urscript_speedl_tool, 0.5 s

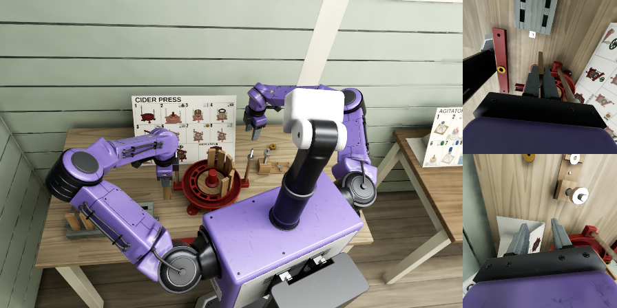R 184 1034 953, 0 100 0, 43 0 -90, 45. L -134 991 660, -1 100 0, -11 0 99, 11. Base. Camera 1198, 7 78 63, 100 -9 0

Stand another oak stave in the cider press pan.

speedl(in_tool([0.000, 0.000, 0.000, 0.00, 0.00, 0.00]), a=5) # right
rq_move(132) # right
speedl(in_tool([-0.228, 0.000, -0.020, 0.00, 0.00, 0.00]), a=5) # left
rq_move(255) # left
set_base([0.000, 0.000, 0.000])
